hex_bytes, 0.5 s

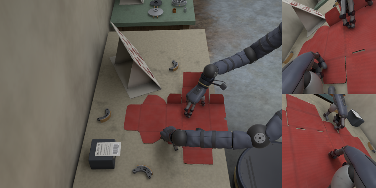R 205 1236 1156, -3 100 -1, -76 -3 -64, 96, tips 15 -13 123, 23 104 125, 6 106 125, -10 40 66, -21 39 60. L 68 1251 963, -3 99 10, 33 10 -94, 29, tips 16 -16 107, 16 -78 108, 6 -43 74, -10 -40 66, -21 -39 60. Base. Camera 1251, -5 69 72, 100 7 0

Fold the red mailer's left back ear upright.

7FE8068118008008000008008008008008008007FF80F7FA800800800800800800859734824800800800B28800800800800800800800800800800800800800800800800800803
